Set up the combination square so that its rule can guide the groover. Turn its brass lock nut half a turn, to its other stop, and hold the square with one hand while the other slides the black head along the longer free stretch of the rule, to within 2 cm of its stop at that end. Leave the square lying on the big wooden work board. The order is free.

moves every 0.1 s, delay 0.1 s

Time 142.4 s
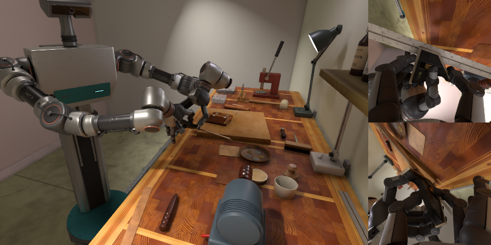C524 R502591452548563561426567489010t500485643i523589639m500513645r477589639e393573421 L503589452461578451588517456067t500545645i523466646m500460646r477454646e504577553

R500500500494491492500i500493504m500484493r500493504
R500500500489485486500i500493504r500494503
R499499501485481481500
R499499501483477478500
R499500500482475476500r500498501
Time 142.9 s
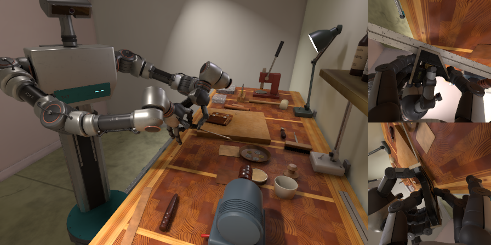C524 R502591452548563561446576463011t500485644i523579645m500514645r477580644e393572421 L504589452461578451588517456067t500545645i523466646m500460646r477454646e504577553

R500500500482476476500
R500500499484479479500
R500499499488484484500t500513494m500479490
R501499499492490489500t500515493m500475488
R501499499496495495500t500518491m500472484
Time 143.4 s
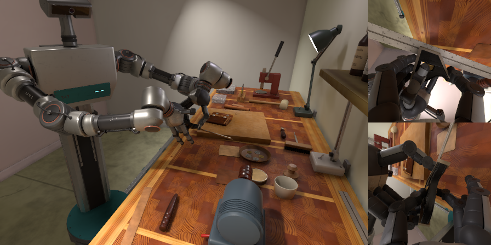C524 R502591452547563561499570428010t500486643i523578645m500513645r477578645e393572421 L504589452461578451588517456067t500545645i523466646m500460646r477454646e504577553

Rt500521489m500468481
Rt500523487m500465478
Rt500524487m500464477
Rt500519491m500471484
R501499499501501499500t500506498m500490496
R501499499502502500500t500499500m500501500 L498500501500501501500
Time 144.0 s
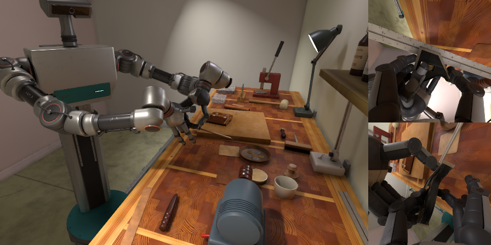C524 R502591452547564561505567426009t500486643i523578645m500513645r477578645e393572421 L504589452462578451589516457067t500545645i523466646m500460646r477454646e504577553

R501499499507509507500t500499500m500501500e501504503
R501500499513516515500t500499500m500501500
R500500499516521520500 L499500500
R500500500517523523500
R500500500517522522500m500499499
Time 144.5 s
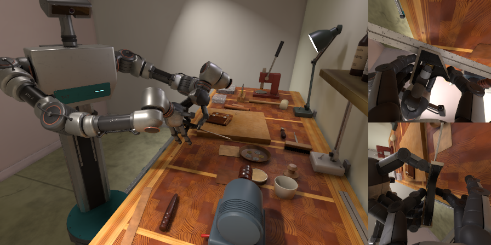C524 R502590452548562561476577440014t500484644i523578645m500516646r477578645e393573422 L503589452461578451588517456067t500545645i523466646m500460646r477454646e504577553

R500500500514518518500t500502500i500524484m500495499r500524484
R500500500508511511500t500513495i500520488m500479491r500520488
R500500501503504504500t500523489i500509494m500465481r500510494
R500499501501501501500t500524488i500495503m500465479r500494504
Rt500517492m500474486r500493505
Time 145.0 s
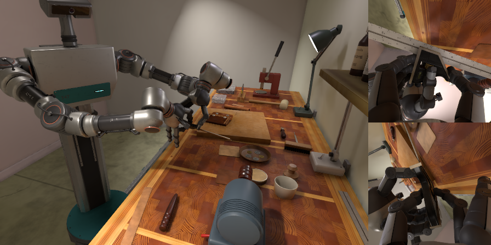C524 R502591452548563561443575468010t500485643i523596635m500513645r477596634e393573422 L503589452460578451588517456067t500545645i523466646m500460646r477454646e504577553

Rt500511495i500493504m500482492r500493504
R499500500499499499500t500514494i500493504m500478490r500493504
R499500500498497497500t500517492i500493504m500474486r500493504
R500500500496494494500t500516492i500493504m500475487r500493504
R500500500492489489500t500510496i500493504m500484493r500493503
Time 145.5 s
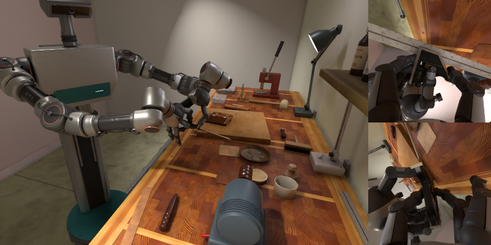C524 R502591452548563561445576466010t500486644i523585641m500513645r477585642e393573422 L503589452460578451588517456067t500545645i523466646m500460646r477454646e504577553

R500499501489486486500i500493503
R499499501487484484500i500496502
R499499500486482482500t500513494m500479490
R500500500487482482500t500515493m500475488
R500500500489484485500t500518491m500472485
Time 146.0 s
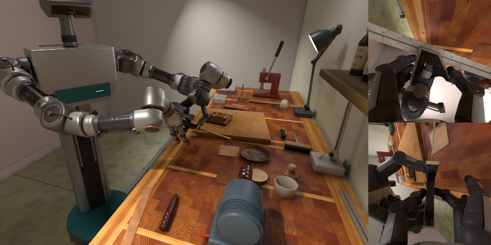C524 R502590452548563561478576439010t500486644i523577646m500514645r477578645e393573421 L503589452461578451588517456067t500545645i523466646m500460646r477454646e504577553

R500500500491489489500t500521489i500501499m500468481
R500500500494493492500t500523487m500465478
R500499500497496496500t500524486m500464476
Rm500464477
hold
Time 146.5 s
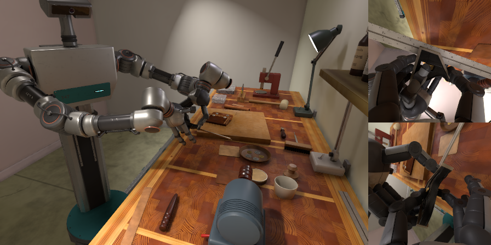C524 R502591452548563561505568427009t500486643i523578645m500513645r477578645e393572421 L503589452461578451588517456067t500545645i523466646m500460646r477454646e504577553

hold
Rt500513495m500480491
R499500500501502502500t500499500m500499500
R499500500508511511500m500501500
R500500500516521521500t500499500m500501500
R500500500521528527500
